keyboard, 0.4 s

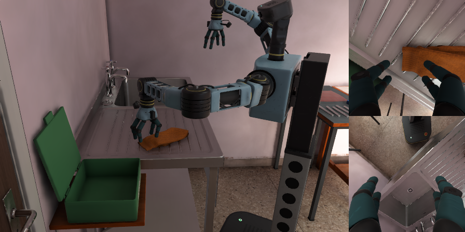R 224 274 1623, -1 100 0, -64 -1 -77, 112, tips 19 -66 131, 19 66 131, -19 66 131, -19 -66 131. L -115 570 1102, -5 100 -4, 75 6 66, 66, tips 19 41 131, 19 -41 131, -19 -41 131, -19 41 131. Base. Camera 683, 0 40 92, 100 -1 0

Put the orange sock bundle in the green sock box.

L> d59 r5 w53 i2 l2
